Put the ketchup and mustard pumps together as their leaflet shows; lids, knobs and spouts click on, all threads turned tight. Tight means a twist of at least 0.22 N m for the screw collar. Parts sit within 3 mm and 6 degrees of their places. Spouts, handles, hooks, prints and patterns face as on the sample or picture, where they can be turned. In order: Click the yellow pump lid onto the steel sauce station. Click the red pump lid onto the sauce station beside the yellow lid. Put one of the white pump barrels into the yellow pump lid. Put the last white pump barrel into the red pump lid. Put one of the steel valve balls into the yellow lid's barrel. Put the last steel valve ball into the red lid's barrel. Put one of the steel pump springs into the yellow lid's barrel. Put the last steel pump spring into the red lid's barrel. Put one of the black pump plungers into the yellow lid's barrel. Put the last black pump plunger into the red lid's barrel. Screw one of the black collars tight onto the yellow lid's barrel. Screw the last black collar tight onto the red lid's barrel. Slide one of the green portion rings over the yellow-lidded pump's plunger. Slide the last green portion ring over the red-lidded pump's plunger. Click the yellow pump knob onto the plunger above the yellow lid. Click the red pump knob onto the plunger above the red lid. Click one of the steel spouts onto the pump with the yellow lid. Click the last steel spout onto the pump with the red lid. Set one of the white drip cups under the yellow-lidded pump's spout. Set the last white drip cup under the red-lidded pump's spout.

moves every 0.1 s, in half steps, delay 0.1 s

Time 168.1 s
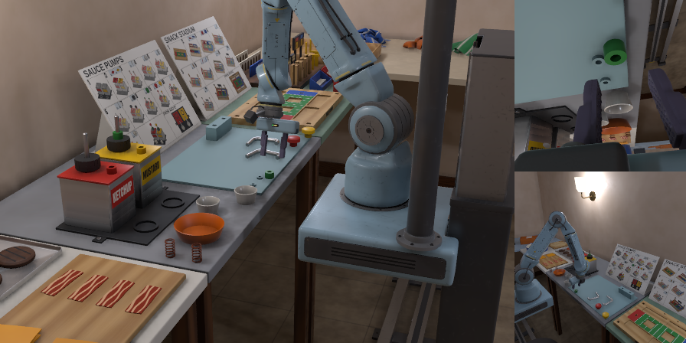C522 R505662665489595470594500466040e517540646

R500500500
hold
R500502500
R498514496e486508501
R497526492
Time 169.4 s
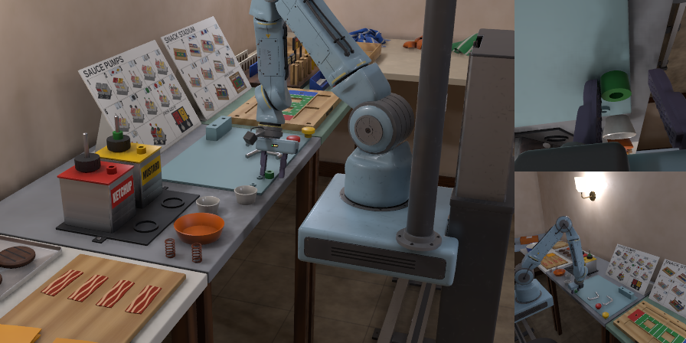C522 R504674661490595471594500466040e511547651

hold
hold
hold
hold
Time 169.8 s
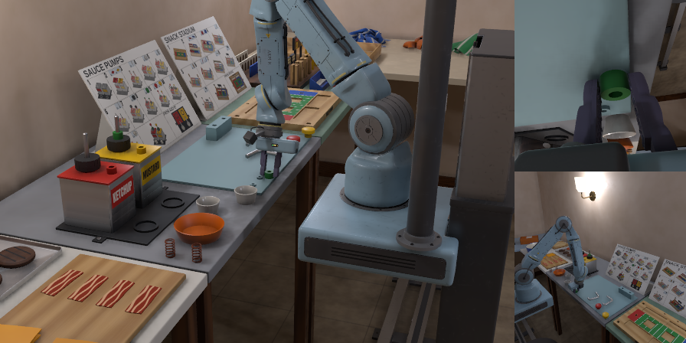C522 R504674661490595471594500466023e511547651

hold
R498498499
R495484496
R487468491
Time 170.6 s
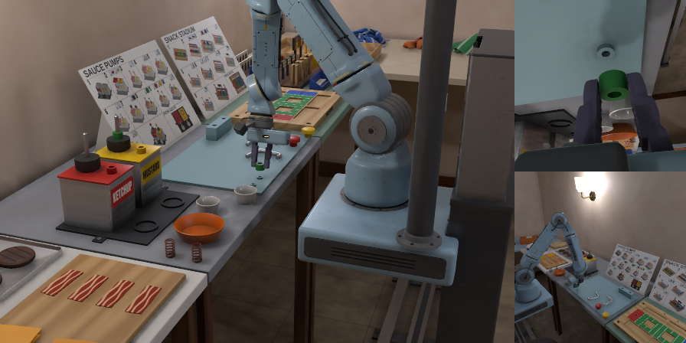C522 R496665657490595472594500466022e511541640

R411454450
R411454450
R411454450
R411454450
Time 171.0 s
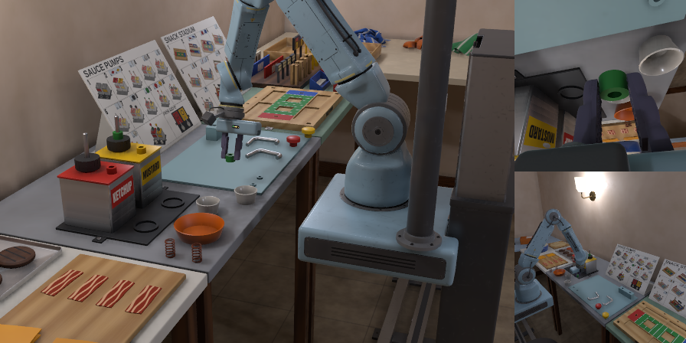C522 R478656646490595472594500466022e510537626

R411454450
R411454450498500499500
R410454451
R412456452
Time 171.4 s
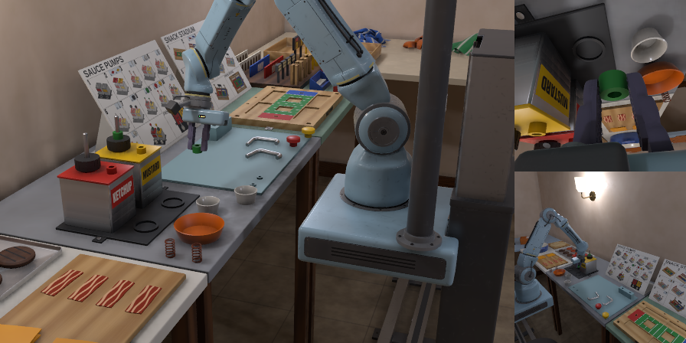C522 R458645635490595472594500466022e508537615

R411454450
R413456451
R412456452
R412454452
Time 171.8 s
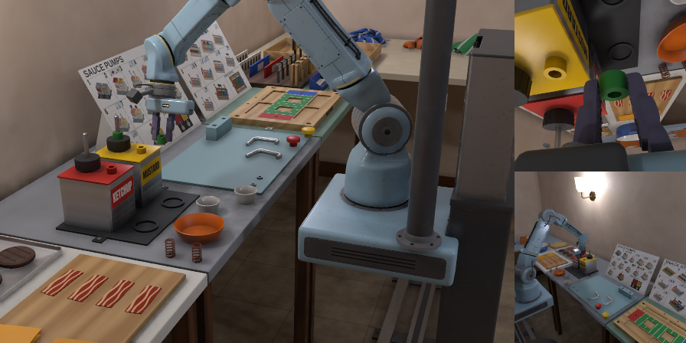C522 R439636624490595471594499466022e504540608

R413454451
R413454451
R413456451
R416458451
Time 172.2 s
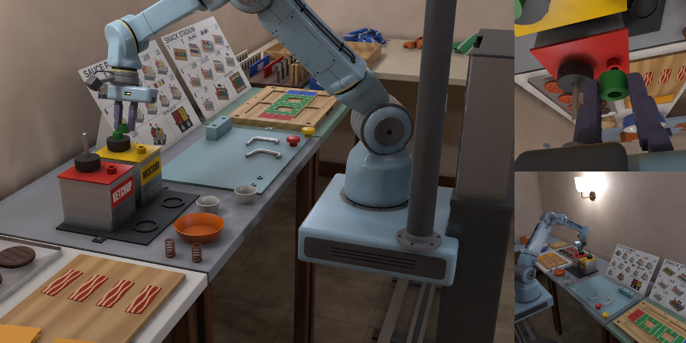C522 R420626613490595471594499466022e497546603

R428466458
R444478470
R469500484
R487516494
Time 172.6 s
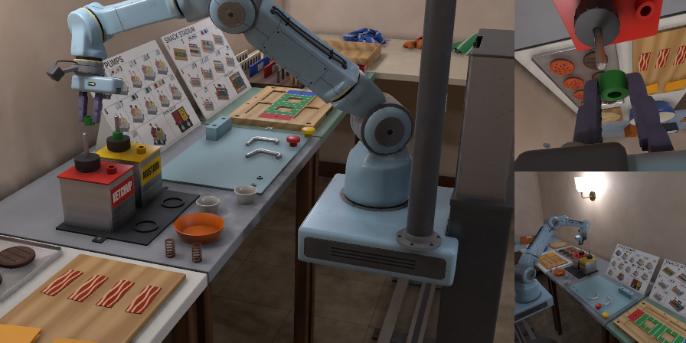C522 R404619604490595471594499466022e488555601

R496514499
R500506500
hold
R500500500
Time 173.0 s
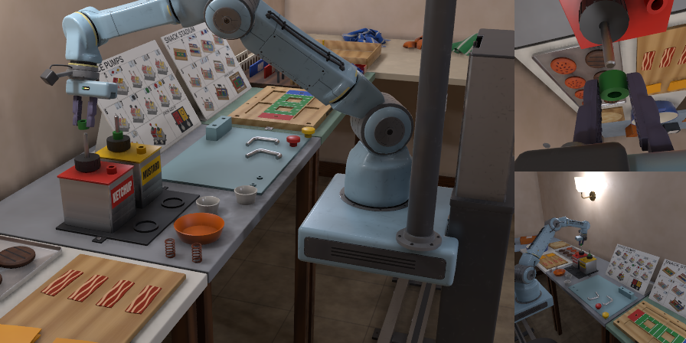C522 R402621603490595471594500466022e487557601

R499500502
R500510503502500501500
R499522504
R499532502
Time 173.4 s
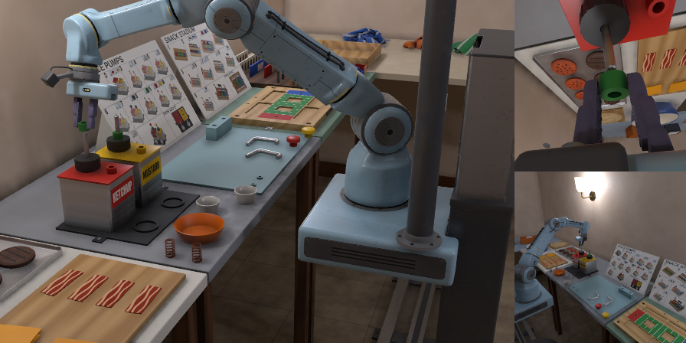C522 R402622604489595471594500466022e487557601

R499540502
R500550500
R500554500
R500546500
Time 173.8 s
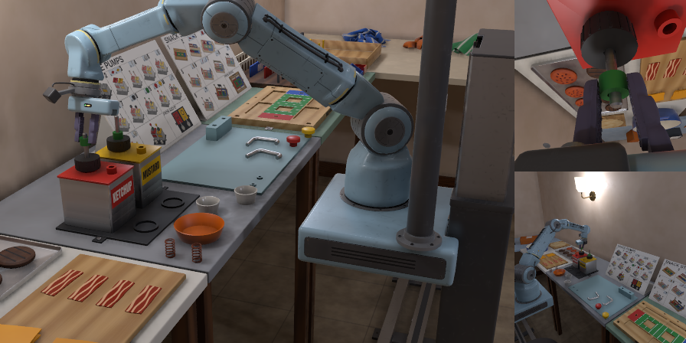C522 R402632604489595471594500466022e485559600

R500532500
R500516500
hold
R500500500
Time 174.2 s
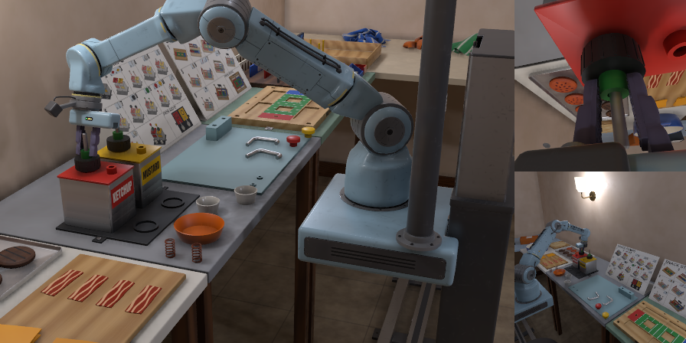C522 R402638604489595471594500466022e483562600

hold
R500500500500500500511
hold
R497500500
hold
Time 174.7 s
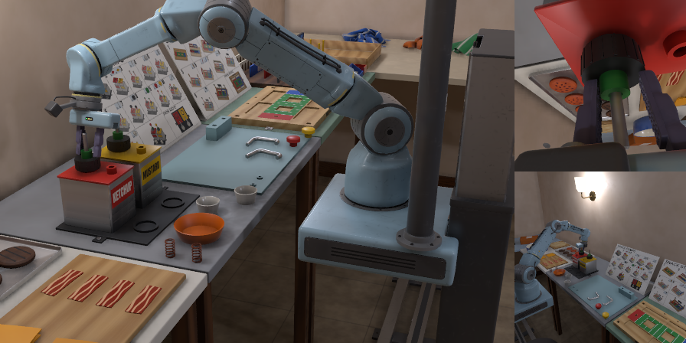C522 R402638604489595471594500466034e483562600

R499496502
R500480506
R502464513
R513458525502498501500
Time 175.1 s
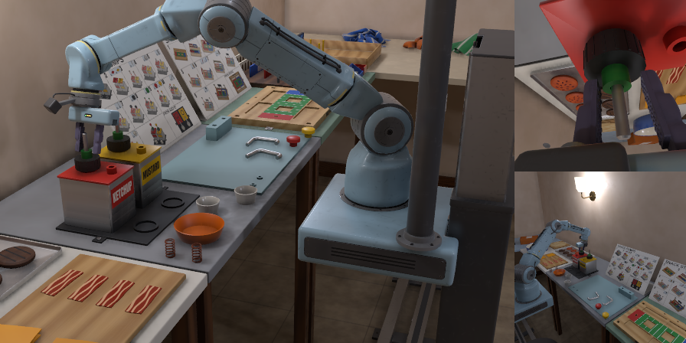C522 R402635605489595472594500466034e483562601

R528462535502496501522
R548482552503492500500
R563502565503486500500e530462521
R573514571504480501500
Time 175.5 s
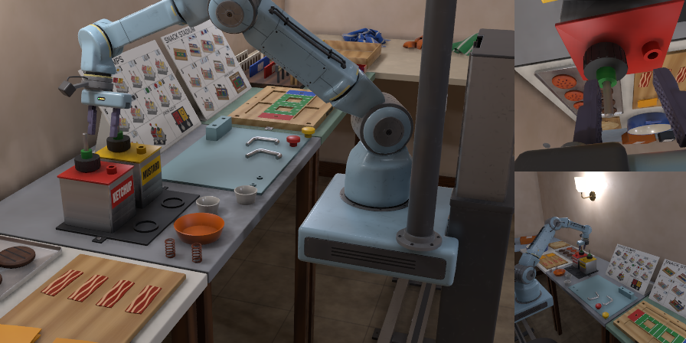C522 R410629614490596473595502470050e488555604

R579518574506476502500
R581520578507476501500
R581520578507476501500
R580520575506476500500
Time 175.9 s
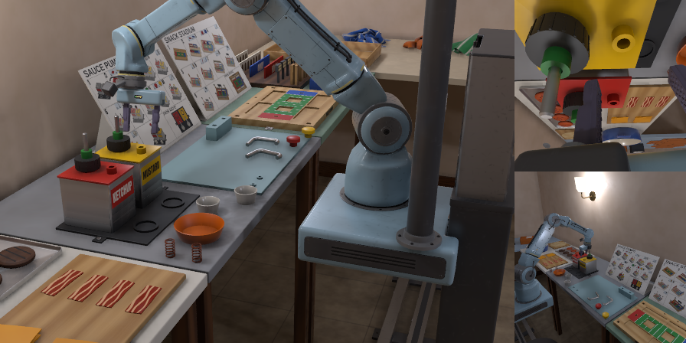C522 R427633630493597475599504487056e495547611

R582518576506476500500
R581518578506476502500
R580520575506476502500
R579520577507476501500
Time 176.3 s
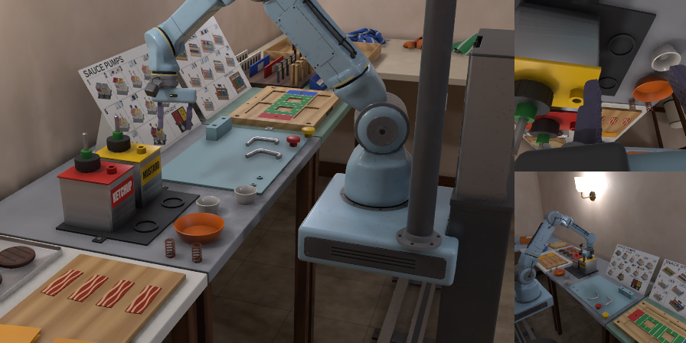C522 R444637647496597478600506506056e502542619

R579518577507476501500
R581518578507476501500
R579520577507476501500
R579520577507476501500
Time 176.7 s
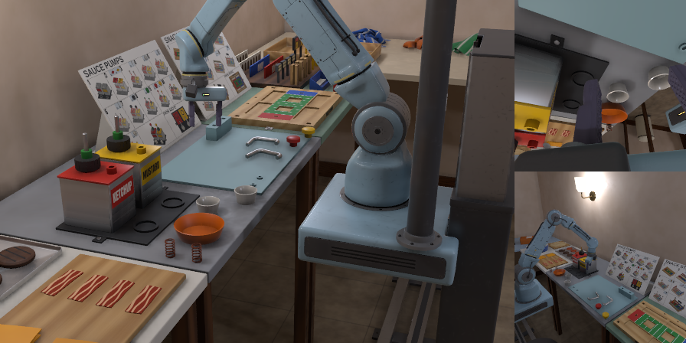C522 R461641664498598483597506524056e508539628

R581518578507476501500
R581518578507476501500
R580518575506478502500
R581518578507476501500
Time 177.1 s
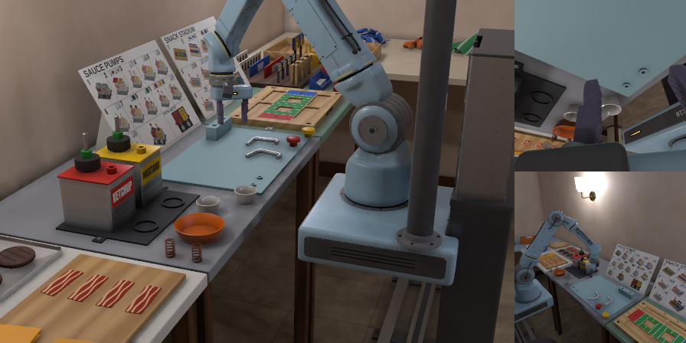C522 R479645681500599487591506542056e514538638

R581518578507476501500
R578520575507476501500
R579520577507476501500
R581518578507476501500
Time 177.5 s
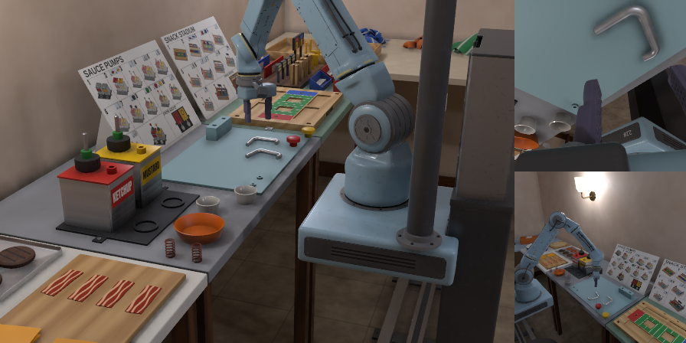C522 R496649698501600492581504558056e520539649

R581518578506478502500
R579518577506476502500
R579518577507476501500
R581518578507478501500
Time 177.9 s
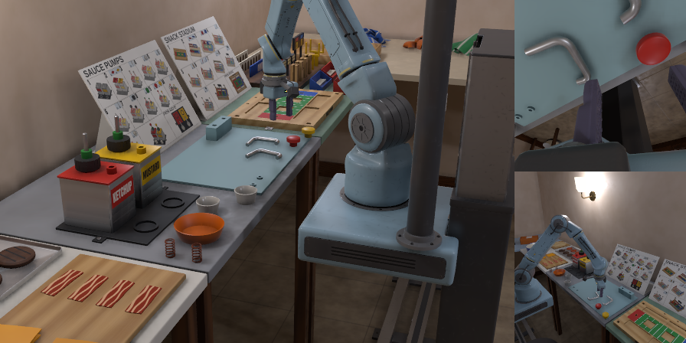C522 R513653715500600496569503572056e528542661

R579518577506480502500
R573520571504484501500
R563520562503490500500
R541522541
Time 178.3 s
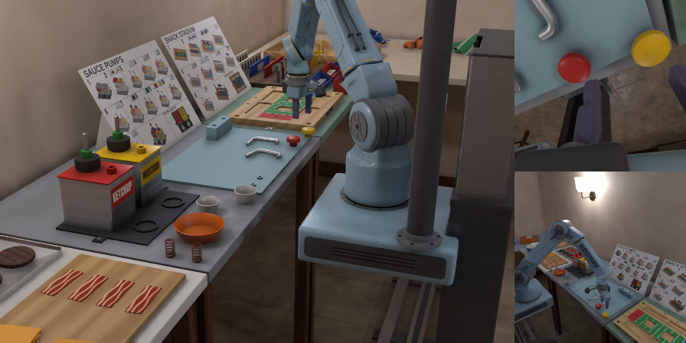C522 R530658731500600499559501581056e538547673

R520522520
R506514505
hold
hold
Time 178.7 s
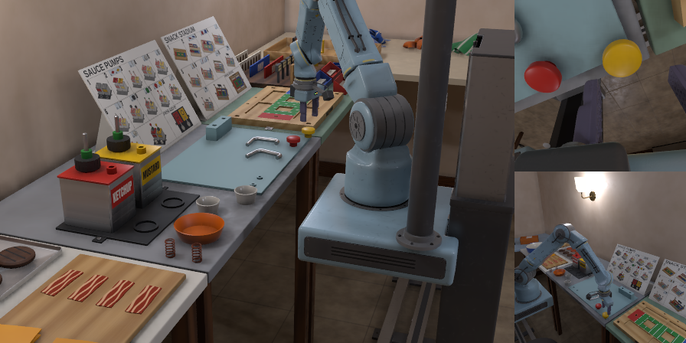C522 R534661735500600500558500582056e541551678

R498500499500498500500
hold
R500500500
R500502500
R500514500
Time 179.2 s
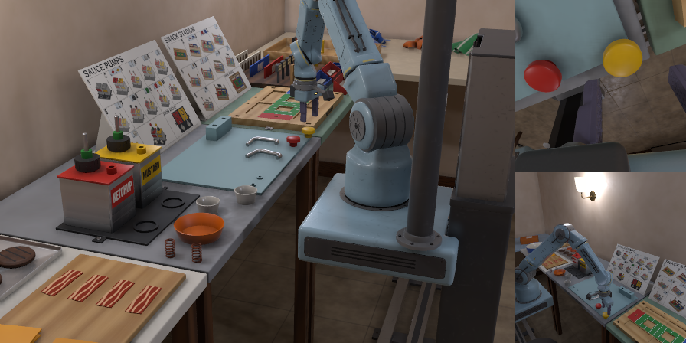C522 R534661735500600500557500582056e541551678

R502528501
R502540501
R502546501501502498500
R503540503
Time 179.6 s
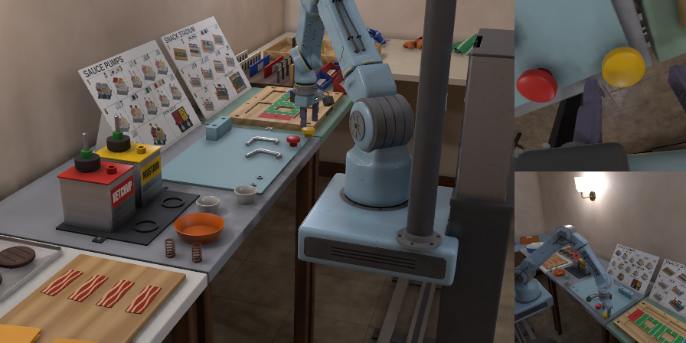C522 R534667735500600500557500582056e541554680

R503526503
R502512501
hold
hold
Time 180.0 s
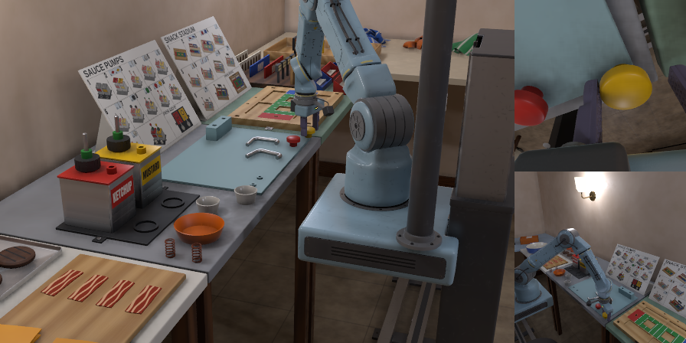C522 R535673735500600500558500582056e540558683

R500500500500500500460
R500500500500500500460
R500500500500500500460
R500500500500500500460
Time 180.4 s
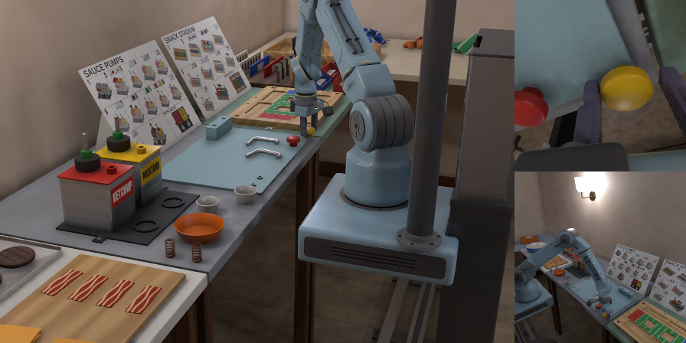C522 R534673735500600500558500582042e540558683

R500500500500500500490
R500500500500500500490
R500496500500500500490
R497484497
